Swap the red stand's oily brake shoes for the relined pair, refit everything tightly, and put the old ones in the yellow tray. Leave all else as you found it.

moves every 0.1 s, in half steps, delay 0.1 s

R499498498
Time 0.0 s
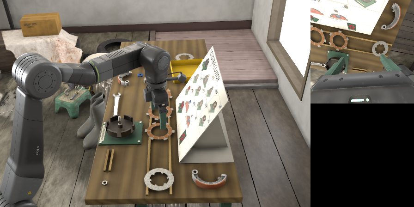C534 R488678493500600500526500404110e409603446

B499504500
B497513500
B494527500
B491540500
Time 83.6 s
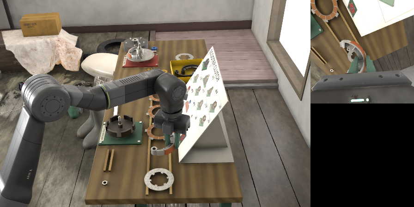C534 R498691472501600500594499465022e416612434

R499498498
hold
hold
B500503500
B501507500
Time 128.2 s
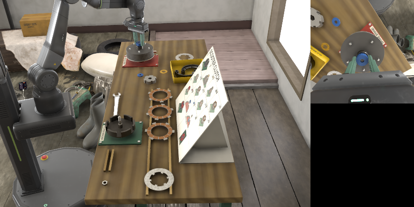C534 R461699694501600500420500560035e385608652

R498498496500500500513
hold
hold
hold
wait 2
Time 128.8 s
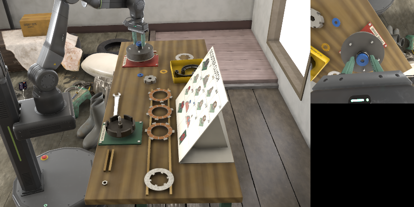C534 R461699694500600500420500561048e385608652

R497498499500496500500
R497498499500484500500
R499498498500466500500
R499500498500434500500
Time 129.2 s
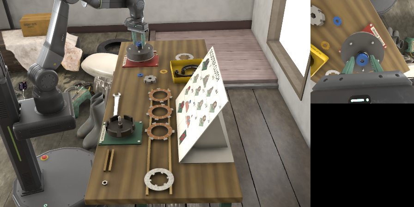C534 R461699694500600500413500550048e385608652

R499500498500406500500
R497498499500392500500
R499498498500390500500
R499498498500390500500
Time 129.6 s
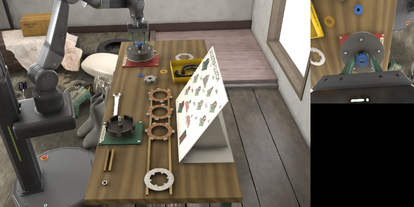C534 R461699694500600500402500478048e385608652

R499498498500390500500
R499498498500390500500
R499498498500390500500
R499498498500390500500
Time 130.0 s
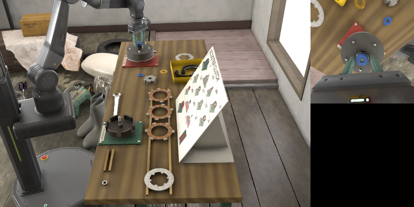C534 R461699694500600500449500414048e385608652

R497498499500390500500
R497500499500390500500
R499500498500390500500
R499498498500390500500
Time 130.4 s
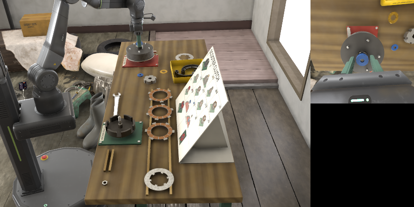C534 R461699694500600500527500404048e385608652

R498498496500390500500
R496498497500390500500
R499498498499390498500
R499498498499390498500
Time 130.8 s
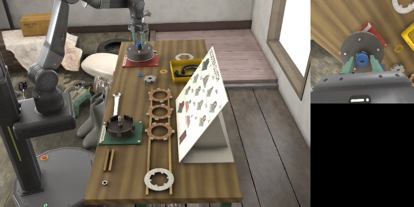C534 R461699694500600500589500454048e385608652

R499498498500390500500
R499498498500390500500
R499500498500390500500
R497500499500390500500
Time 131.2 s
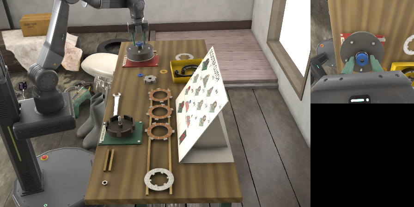C534 R461699694500600500597500523048e385608652

R497498499500390500500
R499498498500390500500
R499498498500390500500
R499498498500390500500
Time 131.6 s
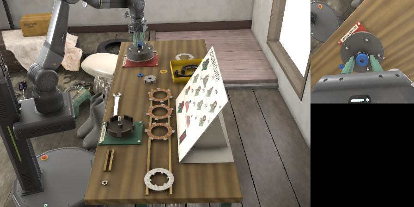C534 R461699694500600500541500591048e385608652

R499498498500390500500
R499498498502390499500
R499498498502398499500
R498498496500436500500
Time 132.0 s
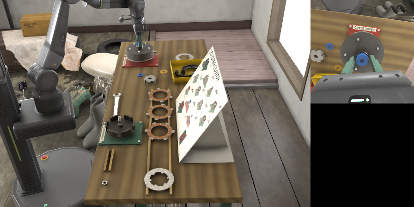C534 R461699694500600500472500596048e385608652

R496498497500476500500
R497500499
hold
R499498498
hold
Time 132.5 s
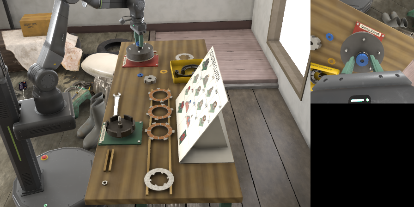C534 R461699694500600500454500589048e385608652

hold
hold
R499498498
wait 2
R499498498500500500460
R499498498500500500460
R499498498500500500460
hold
R498498496500500500460
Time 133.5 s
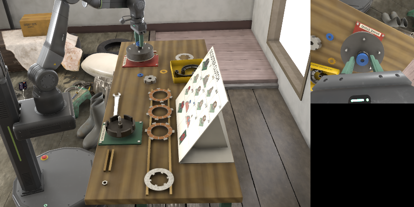C534 R461699694500600500455500589036e385608652

R498498496499500498490
R498498496499502498490
R498500496500516500490
R498502496500536500500
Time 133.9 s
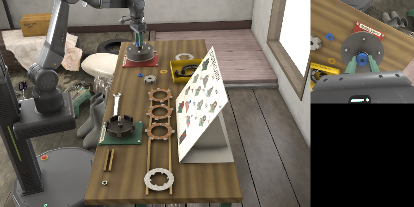C534 R461699694500600500456500590035e385608652

R498502496500566500500
R498502496500594500500
R498502496500608500500
R498502496500612500500
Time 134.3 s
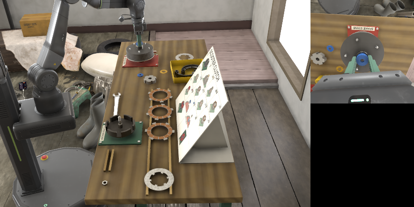C534 R461699694500600500508500600035e385608652

R498502496500612500500
R499502498500610500500
R499500498500610500500
R499500498500612500500
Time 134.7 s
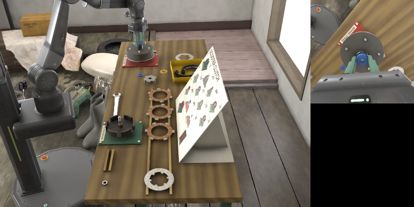C534 R461699694500600500578500563035e385608652

R499500498500612500500
R499500498500610500500
R499500498500610500500
R499500498500610500500
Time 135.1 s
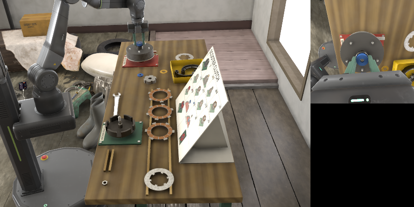C534 R461699694500600500600500496035e385608652

R499500498500610500500
R499500498500610500500
R499500498500610500500
R499500498500610500500
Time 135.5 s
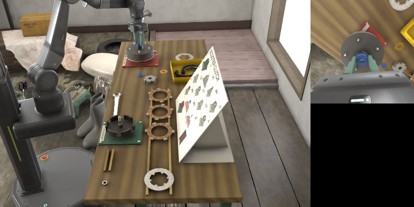C534 R461699694500600500558500418035e385608652

R499500498500610500500
R499500498500610500500
R499500498500610500500
R499500498500610500500
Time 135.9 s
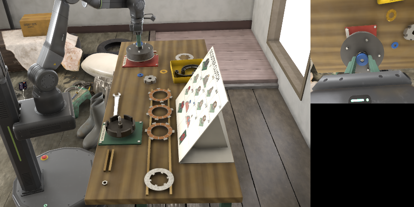C534 R461699694500600500491500400035e385608652

R499500498500610500500
R498500496500612500500
R498500496500612500500
R498500496500610500500
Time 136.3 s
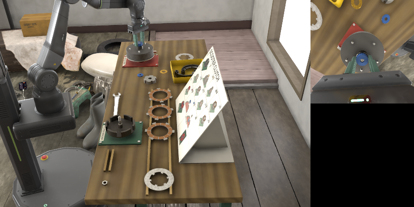C534 R461699694500600500415500447035e385608652

R498500496500610500500
R498498496500610500500
R498498496500610500500
R498498496500602500500
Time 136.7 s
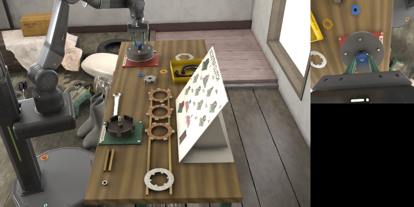C534 R461699694500600500403500525035e385608652

R498498496500564500500
R498498496500524500500
hold
hold
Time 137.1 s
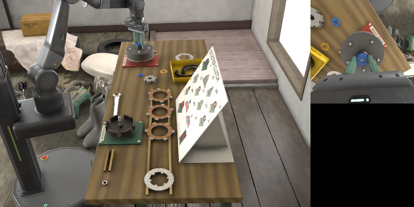C534 R461699694500600500420500560035e385608652

R498498496500500500513
hold
hold
hold
R499498498500496500500
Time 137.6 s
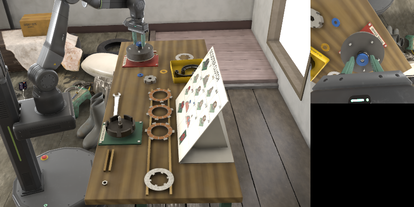C534 R461699694500600500421500561048e385608652

R499498498500484500500
R499500498500466500500
R499500498500436500500
R497498499500410500500
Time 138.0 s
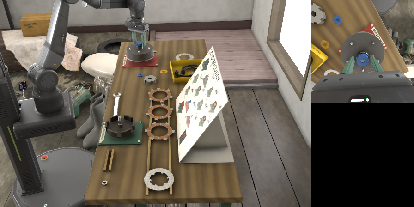C534 R461699694500600500411500545048e385608652

R497498499500398500500
R499498498500396500500
R499498498500396500500
R499498498500396500500
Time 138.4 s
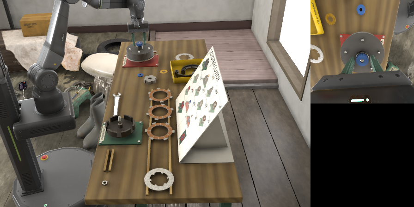C534 R461699694500600500404500473048e385608652

R499498498500396500500
R499498498500396500500
R499498498500396500500
R497498499500396500500
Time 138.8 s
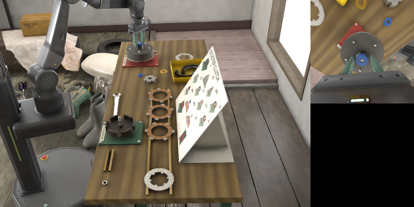C534 R461699694500600500450500413048e385608652

R497500499500398500500
R499500498500398500500
R499498498500396500500
R499498498500396500500
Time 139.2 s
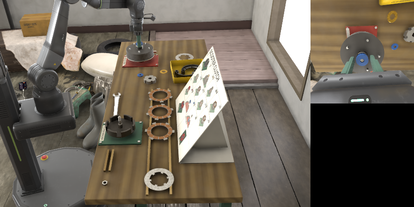C534 R461700694500600500524500403048e385608652

R499498498500396500500
R498498496500402500500
R498498496500438500500
hold
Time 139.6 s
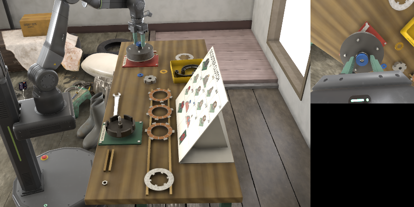C534 R461699694500600500582500442048e385608652

hold
R497498499500500500500
hold
R499498498500500500460
R499500498500500500460
R499500498500500500460
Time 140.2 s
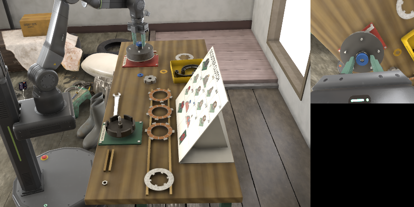C534 R461699694500600500584500446048e385608652

hold
hold
hold
hold
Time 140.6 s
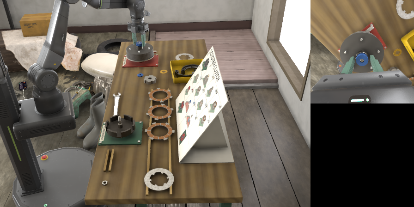C534 R461700694500600500584500446036e385608652

R499498498500500500490
R499498498500504500490
R499500498500516500490
R499500498500534500500
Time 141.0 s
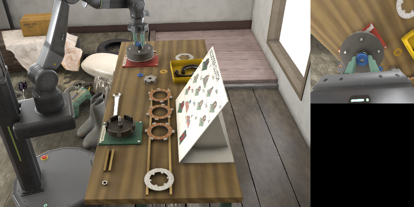C534 R461700694500600500581500442035e385608652

R499500498500560500500
R499500498500582500500
R499500498500594500500
R499500498500596500500
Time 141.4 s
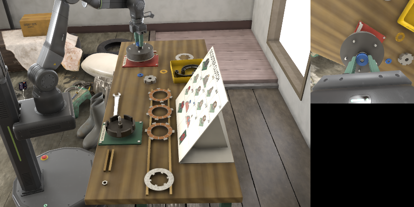C534 R461700694500600500547500412035e385608652

R499500498500596500500
R499500498500596500500
R499500498500596500500
R499500498500590500500
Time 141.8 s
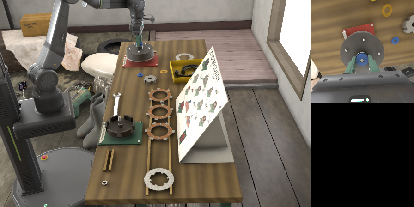C534 R461700694500600500469500405035e385608652

R499500498500558500500
hold
hold
hold
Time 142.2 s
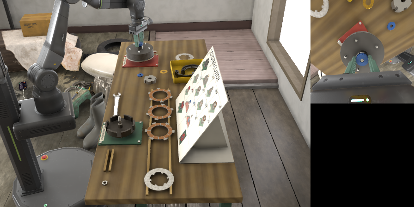C534 R461700694500600500446500416035e385608652

R499500498500542500500
R499500498500584500500
R499500498500600500500
R499500498500600500500
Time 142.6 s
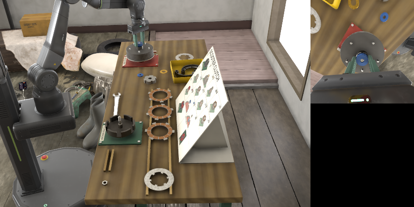C534 R461700694500600500413500450035e385608652

R499500498500602500500
R499500498500598500500
R499500498500562500500
R499500498500528500500
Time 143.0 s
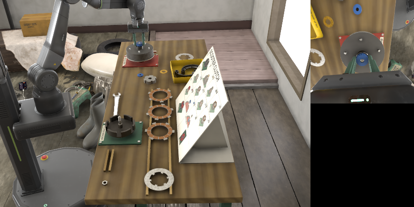C534 R461700694500600500400500508035e385609652

hold
hold
R499498498500534500500
R499498498500562500500
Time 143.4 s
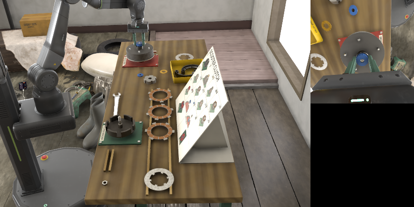C534 R461700694500600500401500513035e385609652

R499498498499574498500
R498498496499570498500
R499498498502544499500
hold
